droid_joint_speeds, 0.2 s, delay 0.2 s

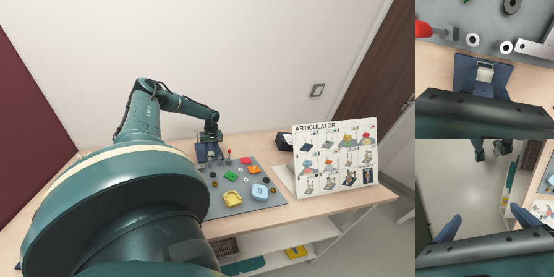R joints 137 37 -105 100 -51 98 -119, 389 -148 372, 0 0 -100, 0 100 0, 110. L joints -41 108 8 79 112 -61 62, 386 583 50, -1 0 -100, -94 33 1, 33. Torso joints 423. Base. Head 60 32. Camera 74 78 513, 42 73 -53, 86 -50 0

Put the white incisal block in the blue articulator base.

[0.00, 0.00, 0.00, 0.00, 0.00, 0.00, 0.00, 0.00, -0.03, 0.00, 0.01, -0.01, 0.01, 0.02, -0.01, 0.79, 0.000, 0.000, 0.000, 0.00, 0.00, 0.00]
